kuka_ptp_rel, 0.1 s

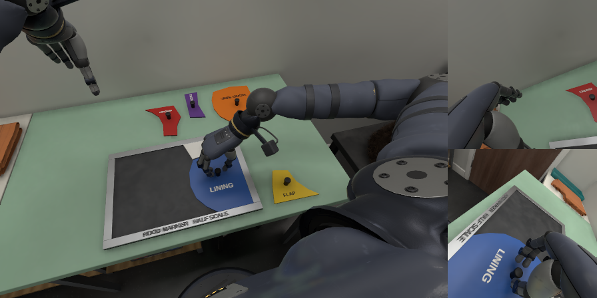R joints 52 72 -72 124 90 -46 -30, 384 -191 44, -3 4 -100, 30 95 3, 25, tips 15 27 124, 24 67 125, 6 67 125, -10 41 65, -22 40 58. L joints 88 11 -67 84 50 -98 62, 611 -9 279, 0 0 -100, -100 0 0, 96, tips 15 12 123, 21 -106 124, 4 -106 125, -13 -107 122, -28 -104 102. Torso joints 639. Camera 113 -39 562, 50 -32 -81, -53 -85 0

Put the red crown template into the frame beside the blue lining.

R: PTP_REL {A1 1.36, A2 -0.76, A3 0.77, A4 -0.21, A5 -0.23, A6 -1.88, A7 1.41}
R: GRIP(25.0)
L: PTP_REL {A1 -0.01, A2 -0.03, A3 -0.01, A4 -0.13, A5 0.00, A6 0.07, A7 -0.07}
